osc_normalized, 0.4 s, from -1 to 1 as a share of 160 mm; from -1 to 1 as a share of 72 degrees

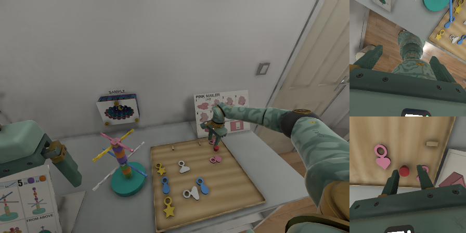R 492 -484 84, 0 0 -100, 100 2 0, 42. L 325 121 398, 0 1 -100, 0 -100 -1, 110. Base. Head -27 34. Camera 136 -44 616, 73 -38 -57, -46 -89 0

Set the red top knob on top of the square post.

[0.000, 0.000, 0.000, 0.000, 0.000, 0.000, 0.24, 0.000, 0.001, 0.000, 0.000, 0.000, 0.000, -1.00, -0.013, -0.082, -0.020, 0.000, 0.000]
